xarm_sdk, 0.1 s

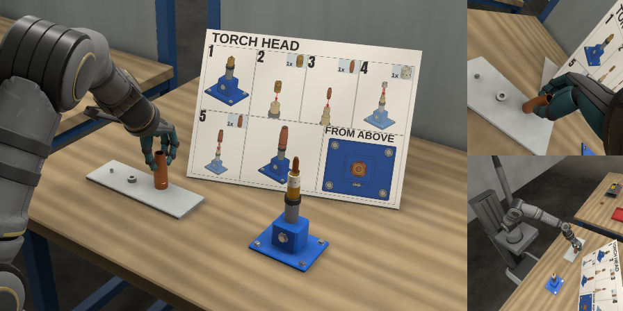R 558 166 66, 0 0 -100, 100 1 0, 19, tips 13 24 104, 20 55 105, 5 56 106. Base. Camera -166 -500 660, 71 49 -51, 57 -82 2
arm.set_servo_cartesian([557.6, 165.8, 65.9, -179.9, 0.2, 90.4])
arm.set_gripper_position(201)
arm.move_thumb(13.3, 23.5, 104.1)
arm.move_index(20.0, 54.8, 104.7)
arm.move_middle(5.3, 55.5, 105.6)
base.move(0.0, 0.0, 0.0)

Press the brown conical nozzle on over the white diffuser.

arm.set_servo_cartesian([557.7, 162.7, 78.9, -179.9, 0.2, 90.4])
arm.set_gripper_position(43)
arm.move_thumb(14.1, 36.7, 100.3)
arm.move_index(19.2, 49.5, 103.3)
arm.move_middle(5.1, 47.8, 103.1)
base.move(0.1, -0.1, 0.0)
